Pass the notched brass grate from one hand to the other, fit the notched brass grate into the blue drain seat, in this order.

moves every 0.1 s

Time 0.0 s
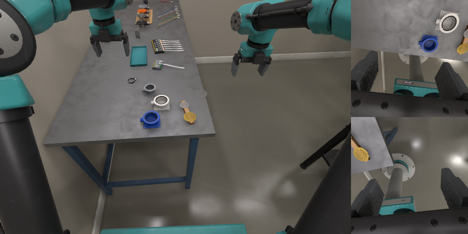C549 R564599392500600501600500504094 L439586404500600501600500503094

R500500500500500500460
R498503500500500502460 L501502499500502500500
R495507500499499505460 L502504497500504500500
R490514499498498509460 L505509493500509500500
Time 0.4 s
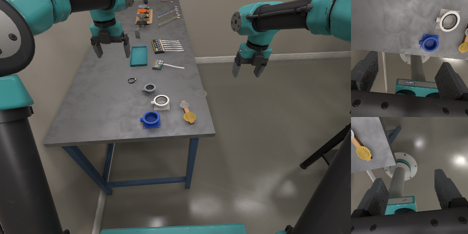C549 R563602392495600500600505505071 L440587403500600501600500499094

R484521499498497515460 L508514489500515500500
R479529498497497520463 L511519486500521500500
R475534498496496524500 L512522483500524500500
R473535498496495525500 L512523482500525500500
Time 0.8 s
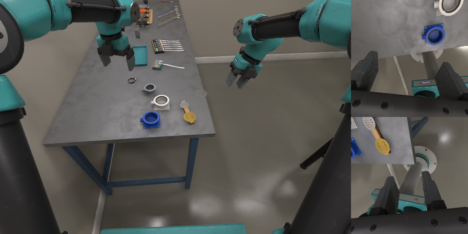C549 R553615391465593493593536510035 L444596396500600501594500467094

R472535498496495526500 L513524481499526500500
R473535497496495526500 L513524482499526500500
R474536497496495527500 L514524482500526500500
R474534498496496527500 L513524481500526500500
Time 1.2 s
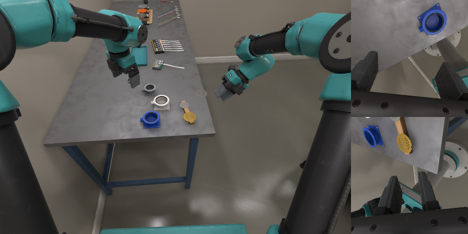C549 R541630390433573485572568513029 L450607389500600501574501433094

R474534498495496527500 L513524481500526500500
R476532498496495525500 L512522483500524500500
R479529498497496522500 L511520485500522500500
R484521498497497517500 L509515489499516499500
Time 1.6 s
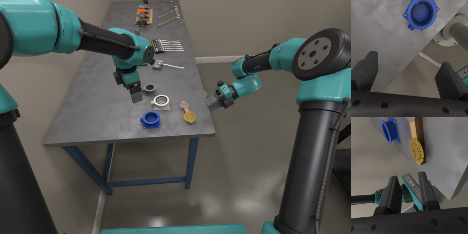C549 R532643389414545476544589511029 L455616381500600501546501411094

R490513499498498511500 L506509493499510499500
R495508499499499506500 L502505496500506500500
L501502498
R500500500500500501500
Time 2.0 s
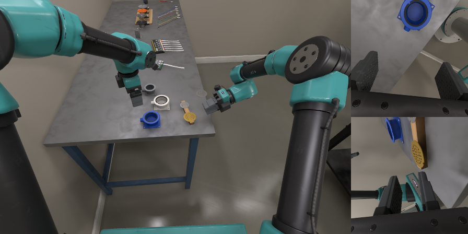C549 R530646389411538474536593511029 L457618380500600500540500408094

hold
hold
R497503500
R493508501
R487515502
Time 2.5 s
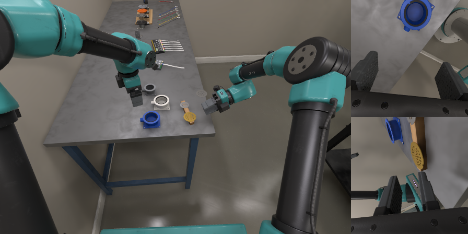C549 R528647389411538474536593511029 L457618380500600500540500408094

R482521502
R480520500
R481514498500500499500
R484507497
